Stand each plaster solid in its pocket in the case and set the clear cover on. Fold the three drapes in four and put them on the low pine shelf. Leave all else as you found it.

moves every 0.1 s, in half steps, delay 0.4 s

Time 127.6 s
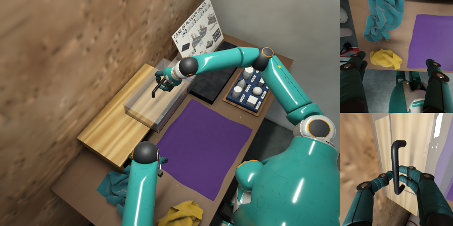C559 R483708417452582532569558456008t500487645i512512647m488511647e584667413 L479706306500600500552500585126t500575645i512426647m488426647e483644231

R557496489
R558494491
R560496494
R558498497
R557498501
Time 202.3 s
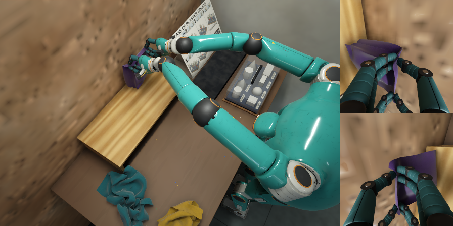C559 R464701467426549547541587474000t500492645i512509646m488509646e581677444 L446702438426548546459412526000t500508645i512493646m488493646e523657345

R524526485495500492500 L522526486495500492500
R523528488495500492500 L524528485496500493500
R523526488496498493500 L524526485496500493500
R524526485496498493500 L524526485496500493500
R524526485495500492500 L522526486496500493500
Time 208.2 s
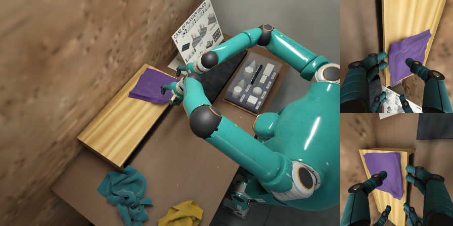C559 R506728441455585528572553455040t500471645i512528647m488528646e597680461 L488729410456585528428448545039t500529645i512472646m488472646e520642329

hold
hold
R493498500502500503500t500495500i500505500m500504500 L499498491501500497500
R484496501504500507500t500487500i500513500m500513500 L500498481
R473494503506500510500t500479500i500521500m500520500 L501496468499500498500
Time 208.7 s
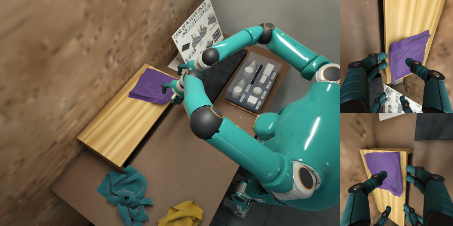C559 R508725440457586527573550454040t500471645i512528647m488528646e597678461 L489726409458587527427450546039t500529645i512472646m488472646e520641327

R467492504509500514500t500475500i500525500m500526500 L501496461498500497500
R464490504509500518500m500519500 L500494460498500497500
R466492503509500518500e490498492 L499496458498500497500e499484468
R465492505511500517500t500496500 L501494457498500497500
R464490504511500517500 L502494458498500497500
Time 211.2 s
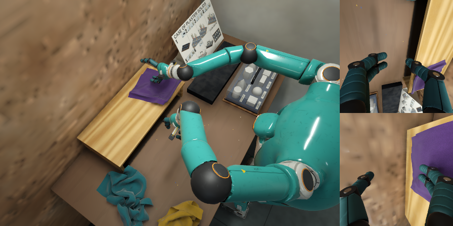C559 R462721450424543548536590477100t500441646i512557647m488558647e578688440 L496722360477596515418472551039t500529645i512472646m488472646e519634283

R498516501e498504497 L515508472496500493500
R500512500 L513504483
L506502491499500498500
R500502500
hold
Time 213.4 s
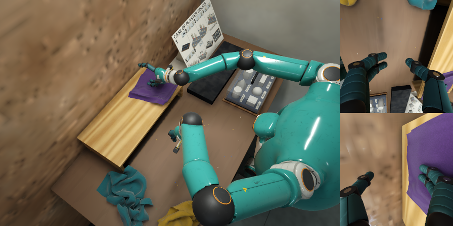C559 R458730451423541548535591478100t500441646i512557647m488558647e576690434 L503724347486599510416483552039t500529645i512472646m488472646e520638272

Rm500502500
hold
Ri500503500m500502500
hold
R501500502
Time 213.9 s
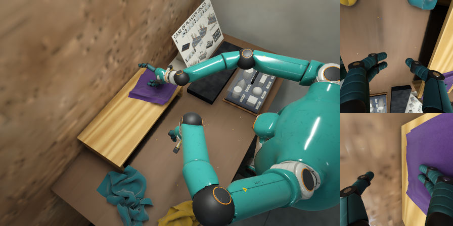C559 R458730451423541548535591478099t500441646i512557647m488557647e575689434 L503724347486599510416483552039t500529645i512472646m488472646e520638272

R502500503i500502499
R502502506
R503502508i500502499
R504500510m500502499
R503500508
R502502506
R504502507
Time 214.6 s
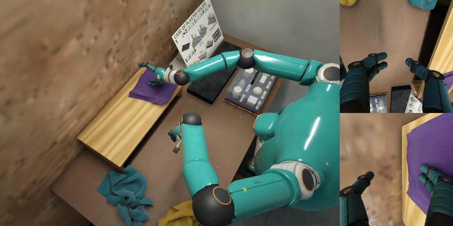C559 R459730452423541548535591478100t500441646i512558647m488558647e576689435 L503724347486599510416483552039t500529645i512472646m488472646e520638272

R504500507i500502500
R503500508
R502500506
Rm500501500
hold
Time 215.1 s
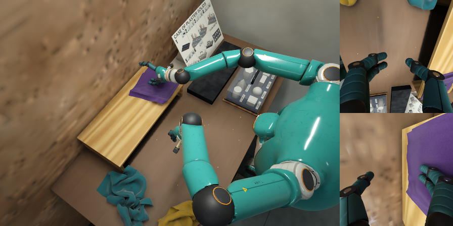C559 R460730454423541548535591478100t500441646i512558646m488558646e577689436 L503724347486598510416483552039t500529645i512472646m488472646e520638272

R500502500
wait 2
R499502498
R496500493
R492500491
R490500488
R491500486m500501501
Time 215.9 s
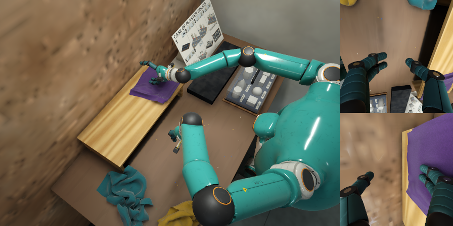C559 R460730455423541548535591478100t500441646i512558647m488558646e577689437 L503724347486598510416483552039t500529645i512472646m488472646e520638272

R491500486
R493500488
R493500488m500501500
R493500488
R493500488m500501499
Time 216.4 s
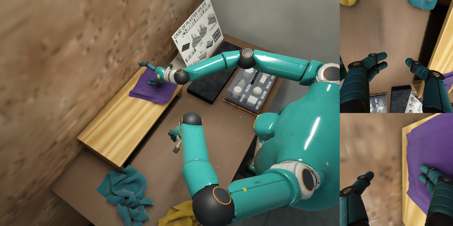C559 R459730453423541548535591478100t500441646i512558647m488558646e576690435 L503724347486599510416483552039t500529645i512472646m488472646e520638272

R493500488
R493500488
R492502491
hold
hold
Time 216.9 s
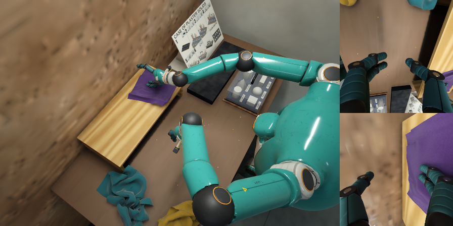C559 R457730449423541548535591478100t500441646i512558647m488558647e574690431 L503724347486599510416483552039t500529645i512472646m488472646e520638272

hold
R500500500 L491500508502500503500t500508500i500492500m500492500
L482498516504500507500t500517500i500484500m500483500
R500498500e497488499 L472496527506500510500t500524500i500477500m500476500
R500496500e497484499 L463494535509500514500t500523500i500477500m500476500
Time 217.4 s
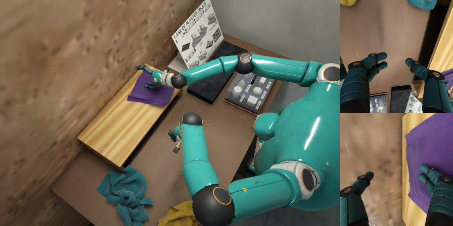C559 R455730447423541548535591478100t500441646i512558647m488558647e573690428 L503724347486598510416483552039t500529645i512472646m488472646e520638272

R500494500 L460494537509500514500i500484500
R501496502i500499500m500499500 L461494536509500514500
R501496502 L461494536510500515500
R500496500 L460494537510500515500
R500494500 L461494536510500515500e497494525
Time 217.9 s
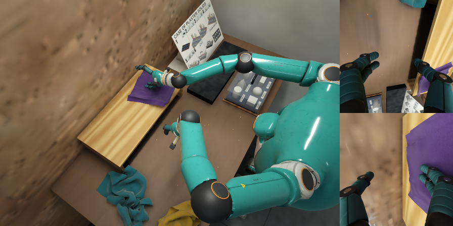C559 R455729447422541548535591478101t500441646i512559647m488558646e573689428 L497723353478597514418474551084t500551646i512450647m488450647e519637276

R500496500 L461494536510500515500e497496528
R500494500 L461492539508500516500
R500496500 L461496536510500515500
L461494536510500515500
R500496500 L461494536509500514500
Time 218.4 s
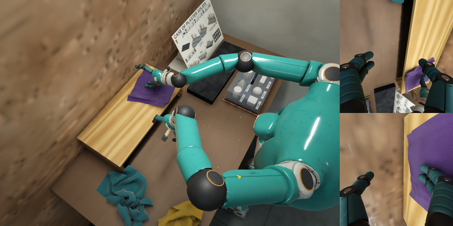C559 R455728447423541548534591478100t500441646i512558646m488558646e573688429 L485722363466591522422459548099t500559645i512442647m488442647e517637282

R500496500 L460494537510500515500
R499496503 L460494537510500515500
R501496502 L461494536510500515500e495506529
R501496502 L461494536510500515500
R500496500 L461494536510500515500
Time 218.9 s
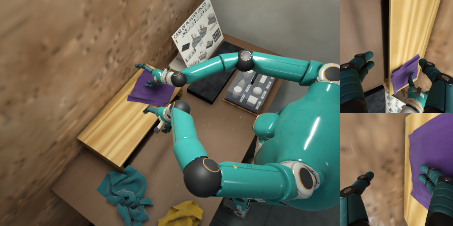C559 R455727447423541548535591478100t500441646i512558646m488558646e573687429 L474720374454584529429445544099t500559645i512442647m488442647e515639290

R498498501 L460496535509500514500
R498498501 L460496537510500515500
R500496504 L460496537510500515500
R501496513 L462496538509500514500e494518535
R502494522 L464498540509500514500
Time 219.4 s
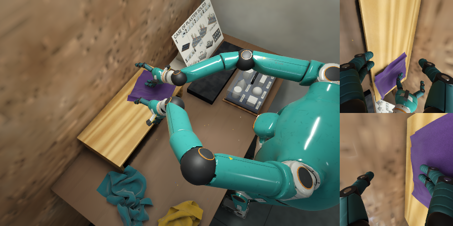C559 R455725448423541548534591478100t500441646i512558646m488558646e573686429 L463718384443573536438432539099t500559645i512442647m488442647e513642297

R503496531501500502500 L465502541507498512500
R503500538502500503500 L465504541507498512500
R502498541 L466502543507500512500
R504498540501500502500 L466502543507500512500
R504498540501500502500 L466502543507500512500e501530542
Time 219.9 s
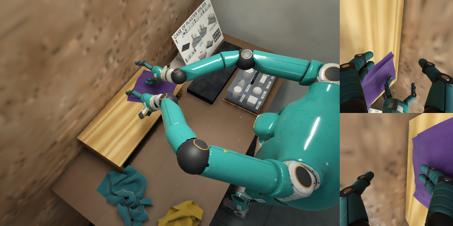C559 R456724450423541548534591478100t500441646i512558646m488558646e573686431 L452717395434562542448422533099t500559645i512442647m488442647e511647306

R504500540501500502500 L466504540507500512500e501530542
R504500540502500503500 L465504541507500512500
R503504538 L465508541506500510500
R500502538 L468508539506500510500
R502510529501500502500 L475518532506500510500
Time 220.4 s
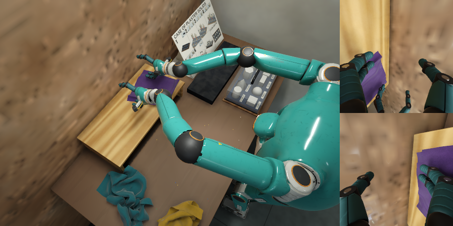C559 R457724461422539549533592479100t500441646i512558646m488558646e575686434 L442718407428552545456415527099t500559645i512442647m488442647e510656317

R503520517 L486528519
R502518506 L494526506
R500510500 L500514500
R499504498
hold
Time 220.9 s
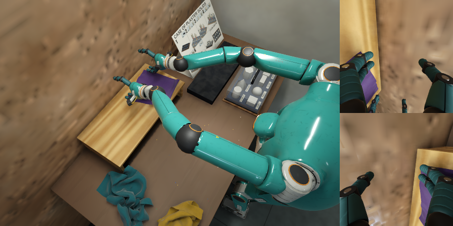C559 R457725471421537549531593481100t500441646i512558646m488558646e576689436 L434720418423542549464409522099t500559645i512442647m488442647e510668327

hold
hold
R500502500
R500504500
R500506500
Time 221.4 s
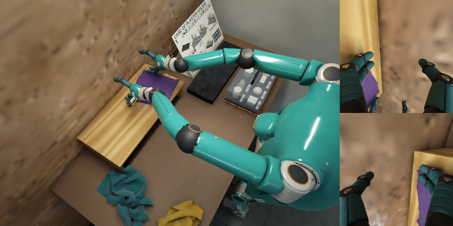C559 R458727472421536550531593481100t500441646i512558646m488558646e576690436 L433724419423541549465409522099t500559645i512442647m488442647e510671329

R500506500
R500504500
R500504500
R500506500
R500506500
R500504500
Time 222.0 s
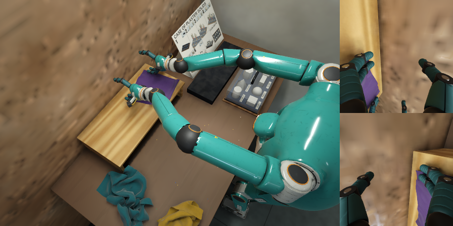C559 R458728472421536550531593481100t500441646i512558646m488558646e576691435 L433724419423541549465409522099t500559645i512442647m488442647e510671329

R500504500
R500506500
R500506500m500501500
R500500500
Rm500503500
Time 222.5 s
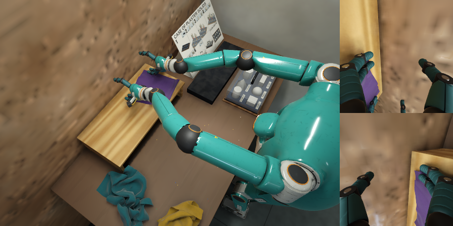C559 R457730472421536550531593481100t500441646i512558646m488558646e576692435 L433724419423541549465409522099t500559645i512442647m488442647e510671328

hold
Rm500503500 L500498500
Rm500503500
Rm500504500
Rm500504499
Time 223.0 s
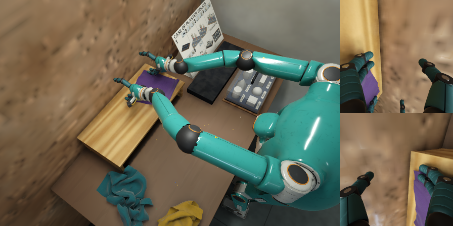C559 R458730472421536549531593481099t500441646i512557647m488556647e576692435 L433724419423541549465409522099t500559645i512442647m488442647e510671329

L500502500
L500506500
L501510502
Rm500504499 L499510503
L499508503
L501508502
Rm500505499 L500508500
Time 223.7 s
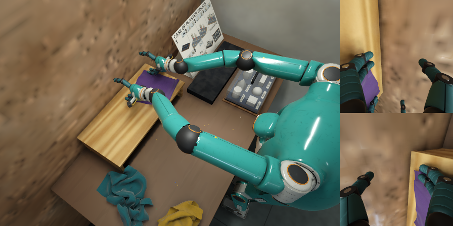C559 R458730472421536550531593481099t500441646i512558647m488557647e576692435 L433725419423541549465409522099t500559645i512442647m488442647e510671328

L500508500
L501508502
Rm500505499 L501510502
L500510500
L500508500
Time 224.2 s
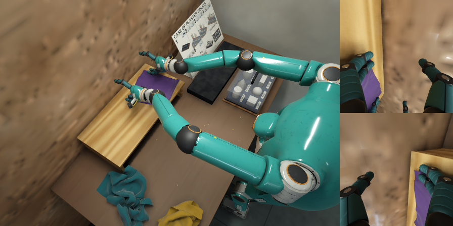C559 R458730472421536550531593481099t500441646i512558647m488557647e576692435 L433727419423541549465409522099t500559645i512442647m488442647e510673329

Rm500506499 L498508501
L498508501
L500508500
L500508500
L500510500
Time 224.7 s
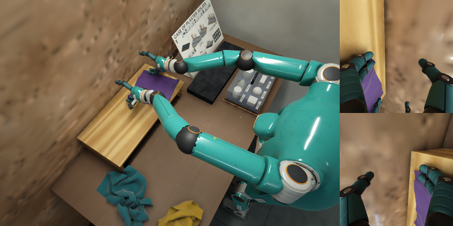C559 R458730472421536550531593481099t500441646i512558647m488557647e576692435 L433729419423541549465409522099t500559645i512442647m488442647e510675329

L500508500
Rm500506499 L500508500
L500510500
R500500500m500506499 L500500500
hold
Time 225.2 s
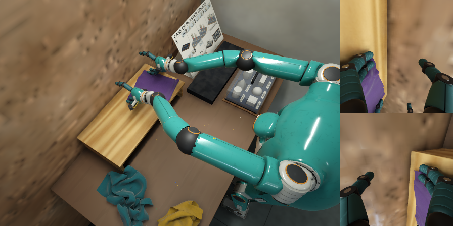C559 R458730472421536550531593481100t500441646i512558647m488557647e576692435 L433732419423541549465409522099t500559645i512442647m488442647e510677330

Lm500497500
hold
Rm500506499 Lm500497500
hold
hold
L500502504m500497499
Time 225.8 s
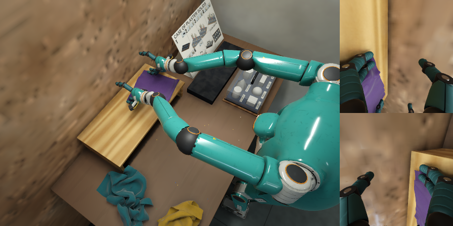C559 R458730472421536550531593481100t500441646i512558647m488558647e576692435 L433732419423541549465409522098t500559645i512443647m488443647e510677330

L503502508
L504500510
L504500510
L504500510
L502502511
L502502511
L504502510
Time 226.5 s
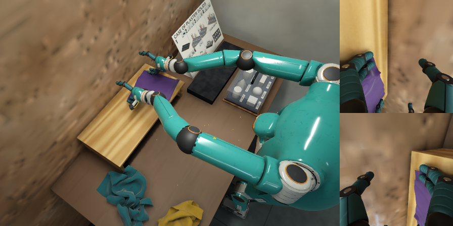C559 R458730472421536550531593481100t500441646i512558647m488558647e576692435 L434732420423541549465409522099t500559645i512442647m488443647e510678331

L504500510
L504500510
Rm500505499 L505500511m500496500
L505500511
L504500510
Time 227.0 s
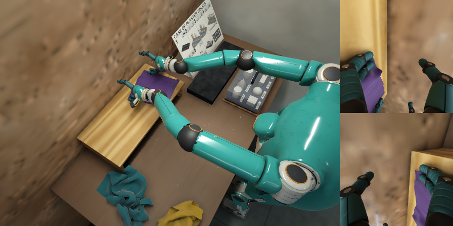C559 R458730472421536550531593481100t500441646i512558647m488558647e576692435 L435732423423541549465409522099t500559645i512442647m488443646e512678333

L502502511
L502502511m500497499
L504502510
L504500510
L504500510
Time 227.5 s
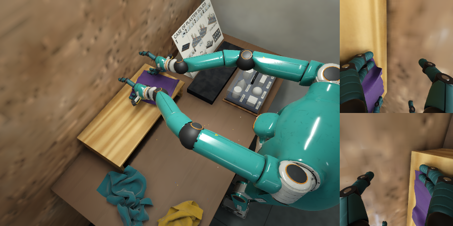C559 R458730472421536550531593481100t500441646i512558647m488558647e576692435 L436732426423541549465409522099t500559645i512442647m488442647e513679335

L503500508
hold
hold
hold
Rm500504499
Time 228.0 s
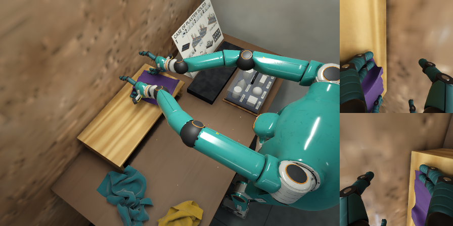C559 R458730472421536550531593481100t500441646i512558647m488558647e576692435 L437732428423541549465409522099t500559645i512442647m488442646e514680338

L498502501m500498500
L498504501
L500506500
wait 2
L498504501
hold
Lm500496499
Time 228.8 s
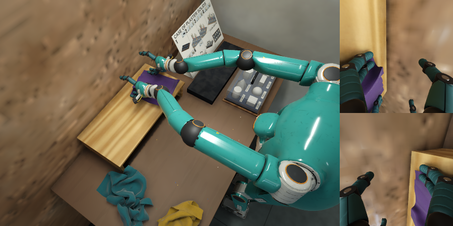C559 R458729472421536550531593481100t500441646i512558647m488558646e576692435 L437732429423541549465409522099t500559645i512442647m488443647e514680338

Lm500495499
hold
L498504501
R498494501 Li500499500
R498486501 L498506501m500494499
R496478493500498500500m500502500
R490476480500494500500m500498500
R485482469500492500500m500497501 Li500498500m500493499
R482492464500492500500
R482500460499490498500
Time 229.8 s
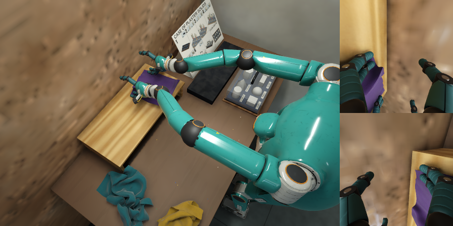C559 R458728472421536550531593481101t500441646i512558647m488561646e576691435 L437732429423541549465409522099t500559645i512443647m488444647e514680338

R483502461499490498500m500499500 Li500498499m500492499
R481502462500490500500
R481504462500490500500
R486510474
R494518487500498500500 Li500498500
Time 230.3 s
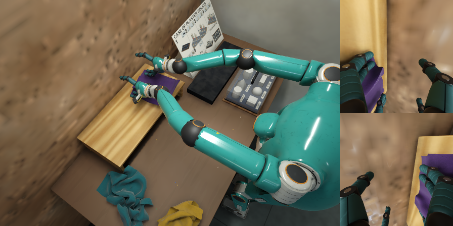C559 R454725463418537544533593483100t500441646i512558647m488559647e575689433 L437732429423541549465409522099t500559645i512443647m488443647e514681338

R499516498 Lm500492498
R499508503
Lm500491498
hold
L500506500
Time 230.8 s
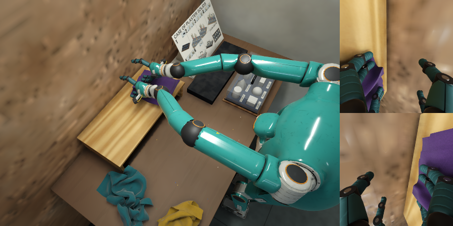C559 R450727455415537538534593485100t500441646i512558647m488558647e573691428 L437732429423541549465409522099t500559645i512442646m488443647e514680338

hold
hold
R499500503 Lm500491498
hold
hold
Lm500491498
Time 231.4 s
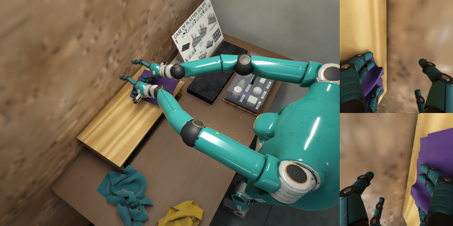C559 R450728456415537538534593485100t500441646i512558647m488558647e572692427 L437732429423541549465409521099t500559645i512442647m488443647e514680338

R498502501
R498506501 Lm500490498
R499508498
R499506498
R500506500
R500506500
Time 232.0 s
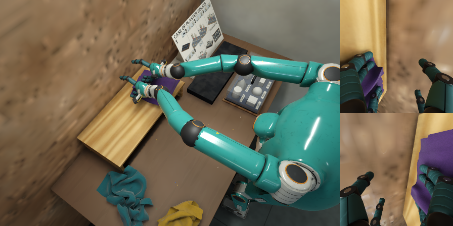C559 R450728456415537538534593485100t500441646i512558647m488558647e572692427 L437732429423541549465409521099t500559645i512442647m488442646e514680338

R498506501
R498506501
R500506500 Li500499500
R500500500
hold
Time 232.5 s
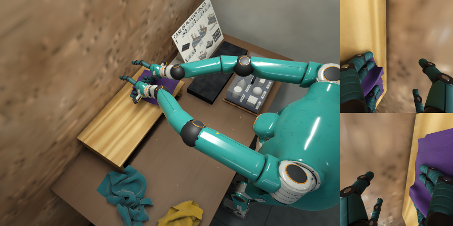C559 R450729456415537538534593485100t500441646i512558647m488558647e572693427 L437732429423541549465409521099t500559645i512442647m488442646e514680338

hold
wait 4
R500502504
R504502510 Lm500489498
R505502511
R505502511
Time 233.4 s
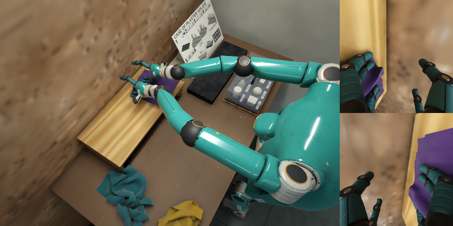C559 R450729456415537538534593485100t500441646i512557647m488558647e572693426 L437732429423541549465409521099t500559645i512442647m488442647e514680338

R502502511
R502504511i500501500
R503504508
R504504510 Li500501500
R505502511i500502500
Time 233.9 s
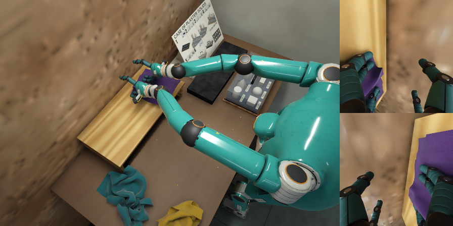C559 R451729458415537538534593485100t500441646i512557647m488558647e573692429 L437732429423541549465409521100t500559645i512442647m488442647e514680338

R505502511
R505502511m500502500
R504502510i500503500 Lm500489498
R502502511i500503499
R502502511
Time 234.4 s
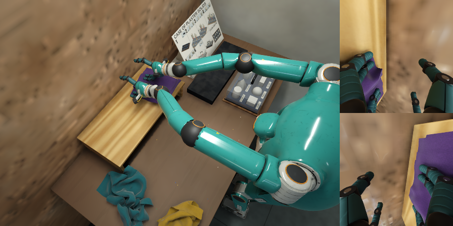C559 R452730461415537538534593485099t500441646i512557647m488557647e574692431 L437732429423541549465409521099t500559645i512442647m488442647e514681338

R502502511i500503499m500502499
R504500510i500504499
R504500510
R504502510m500503500
R502502506
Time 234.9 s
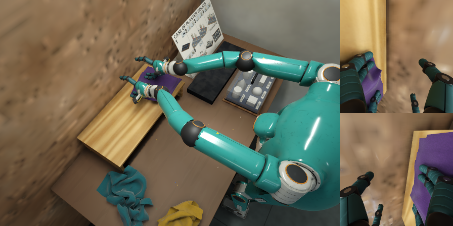C559 R454730463415537538534593485099t500441646i512557647m488557647e575692433 L437732429423541549465409521099t500559645i512442647m488442647e514680338

hold
Ri500503500
hold
hold
R498494501 L500494500t500493500i500507500m500502499
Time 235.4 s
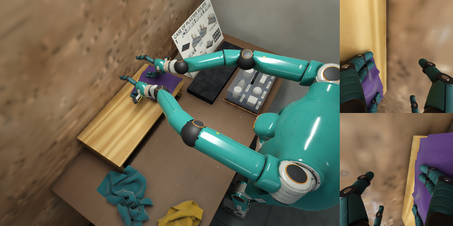C559 R455730465415537538534593485100t500441646i512558647m488558647e576692436 L437732429423541549465409521099t500559645i512442647m488442647e514680338

R498486501 L500478500t500488500i500512500m500510500
R501476494499500498500 L505460492499500498500i500512500m500512500
R509474487499502498500i500499500m500499500 L510450479497500495500t500493500i500512500m500513500
R518484479498504497500i500498500m500498500 L519464462495500492500t500496500i500505500m500512500
R523496473498506494500 L526484451493500488500t500496500i500505500m500505500
R524500471498508494500 L528490447493500488500t500495500i500505500m500505500e488448448
R524500471497508495500 L528488447491500489500t500504500i500501500m500501500
R524502471497506495500 L528490447491500486500t500495500i500508500m500509500
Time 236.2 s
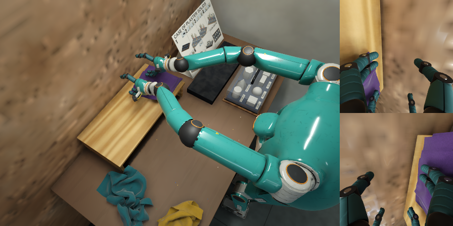C559 R455725464416538539535592484102t500441646i512560646m488560647e578688438 L438724427424543548464410522076t500548645i512455647m488453647e512673334

R525502472497506495500 L528492447491500486500t500496500i500502500m500502500
R524502471497508495500 L528490447491500486500t500495500i500501500m500501500
R522502472498508494500 L528490447491500486500t500495500i500502500m500502500
R519504478497506495500 L532494449491500486500t500498500i500499500m500499500e505464459
R514504484498504497500 L534498450490500485500
